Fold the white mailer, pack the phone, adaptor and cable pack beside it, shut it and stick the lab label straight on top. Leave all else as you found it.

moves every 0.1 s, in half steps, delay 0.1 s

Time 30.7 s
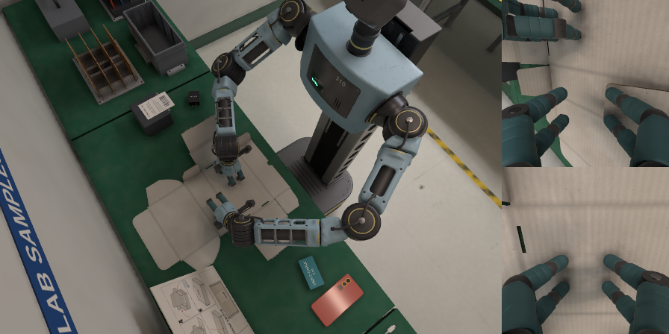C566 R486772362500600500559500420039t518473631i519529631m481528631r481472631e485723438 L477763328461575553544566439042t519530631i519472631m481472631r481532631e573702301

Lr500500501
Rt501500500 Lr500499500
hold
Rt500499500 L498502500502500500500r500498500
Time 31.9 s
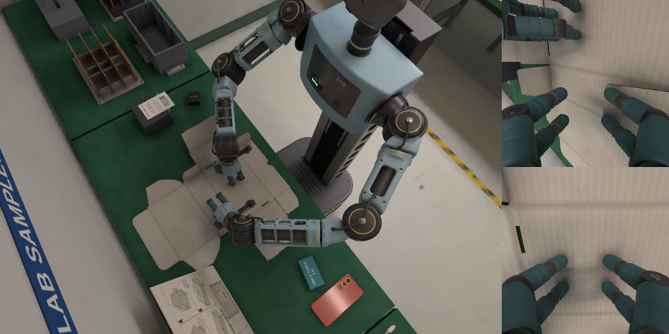C566 R486772361500600499559500419040t519472631i519528631m481528631r481471631e485723438 L478761328461575553544566439041t519529631i519472631m481472631r481528631e574701300

Rt500498501i500502501 L534454453497500497500
L553464453497500497500
L584470462495500495500
L610482477495500495500
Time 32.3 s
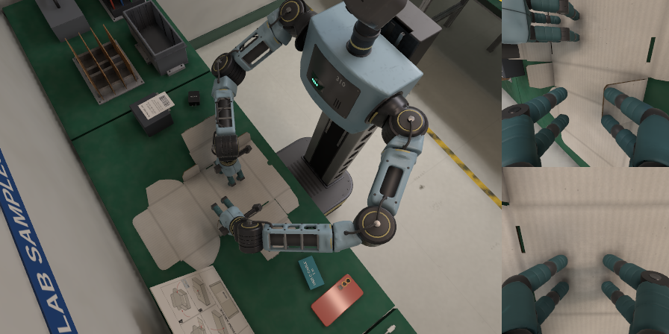C566 R486772361500600500559500419040t519472631i519528631m481528631r481471631e485723438 L484753320462577551546564438041t519529631i519472631m481472631r481528630e580695296

L626498494
L629514509
Rm500503501 L630524522
L629530534
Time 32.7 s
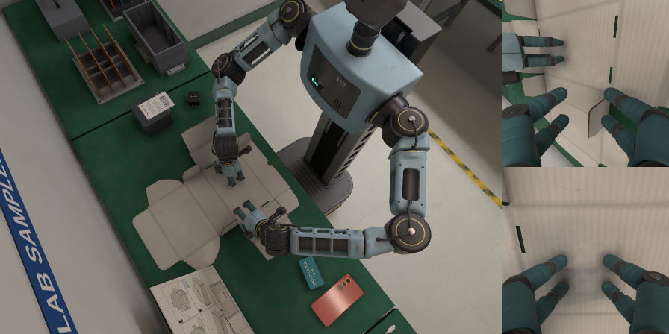C566 R486772361500600500559500419040t519472631i519528631m481528631r481471631e485723438 L503752318462579549547562437041t519529631i519472631m481472631r481528630e598692291

Rt500497501i500503501 L627532543
Rr500502501 L622534550
L621536554
Rr500502500 L609542553
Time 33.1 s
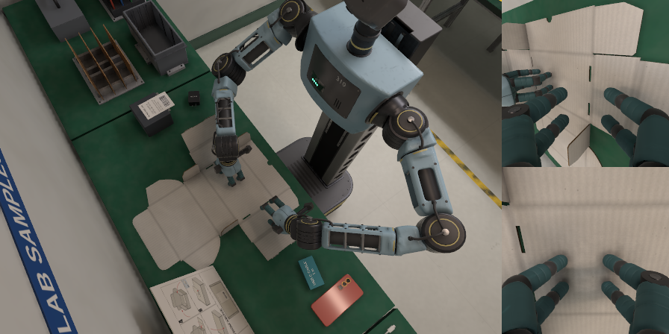C566 R486772361500600500559500419040t519472631i519528631m481528631r481471631e485723438 L524757323462579549547562437041t519529631i519472631m481472631r481528630e618691292

L588550545
L561552533
Rt500497500m500504500 L534548521
L513536511500502498500
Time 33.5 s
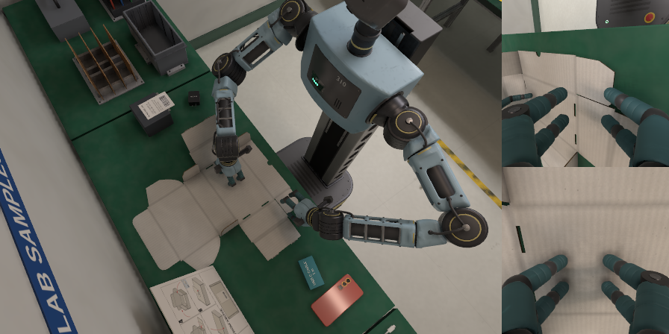C566 R486772361500600500559500419040t519472631i519528631m481528631r481471631e485723437 L540764331463579549547562437041t519529631i519472631m481472631r481528630e630690296

L500522508
L494510510
Ri500504501 L492504510
Rm500502501 L491500512
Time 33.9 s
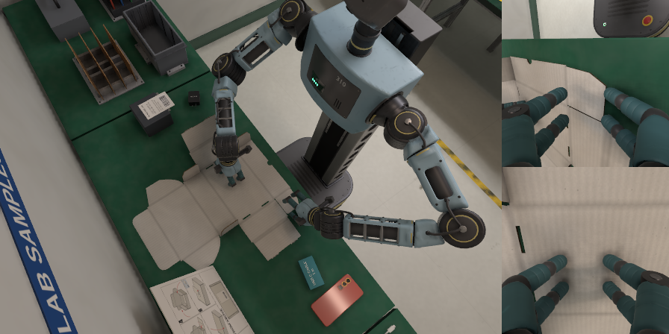C566 R486772361500600500559500419040t519472631i519528631m481530631r481471631e485723437 L541769332463579549547561436041t519528631i519472631m481472631r481528630e629691296

Rr500503500 L491498512r500500501
Rm500501501 L492492510t499500501
L494488510
Rm500501501 L494484508
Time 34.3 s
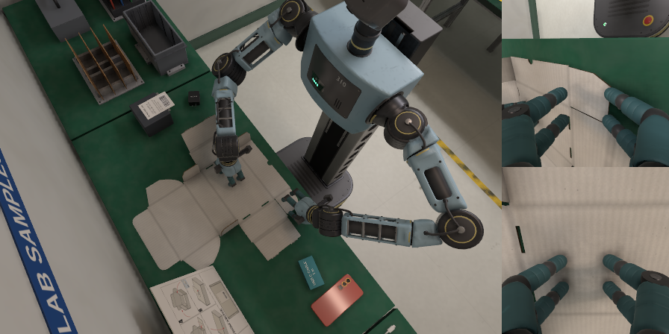C566 R486772361500600500559500419040t519471631i519528631m481530631r481471631e485723438 L541769334464579549547561436041t519529631i519472631m481472631r481530631e628692295

L492478510
Ri500505501m500500501 L490472510t500496500
Rt500498501 L489468515r500495499
L486464518t500494499
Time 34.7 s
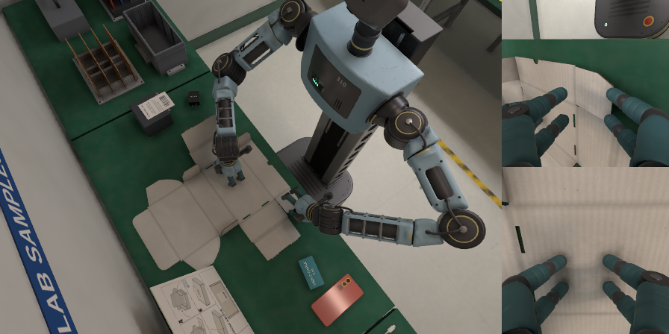C566 R486772361500600500559500419040t519471631i519528631m481529631r481471631e485723438 L540765334464580549547561436044t518532632i519472631m481472631r481532632e628691295

L483462522t500493499r500493499
Rm500500501r500503500 L478462528
L473462535t500492499r500492499
Ri500506501 L469466542
